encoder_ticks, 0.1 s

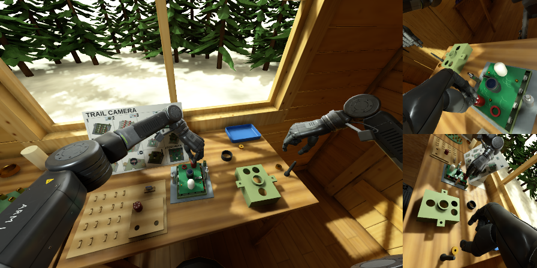R joints 9 75 12 96 107 -88 -53, 374 -450 174, 1 1 -100, 49 87 1, 23, tips 15 20 125, 15 73 126, 6 44 74, -10 40 66, -21 39 59. L joints 84 0 -88 47 120 -81 -85, 487 -79 80, 0 0 -100, 62 79 0, 0, tips 16 -43 124, 24 -49 125, 6 -49 124, -10 -40 59, -21 -40 53. Torso joints 295. Base. Camera 92 -20 567, 74 -17 -65, -22 -98 1
2151,2901,2190,3136,3267,1041,1446,23,15,20,125,15,73,126,6,44,74,-10,40,66,-21,39,59,3004,2048,1044,2584,3413,1127,1075,0,16,-43,124,24,-49,125,6,-49,124,-10,-40,59,-21,-40,53,295,0,0,2048

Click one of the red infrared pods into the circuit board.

2158,2904,2182,3132,3269,1042,1445,23,15,20,125,15,72,125,6,44,74,-10,40,66,-21,39,59,2993,2046,1043,2578,3406,1131,1069,0,17,-59,117,21,-43,122,5,-43,121,-10,-41,58,-21,-40,52,294,0,0,2048
